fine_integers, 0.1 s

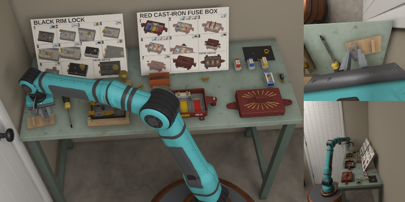R 118 769 51, 0 -1 -100, -52 85 -1, 21. Camera -770 -70 1521, 58 22 -78, 31 -95 -4
11820,76865,5065,8545,-30214,93,2103

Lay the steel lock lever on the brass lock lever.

11782,76895,6226,8551,-30224,96,8
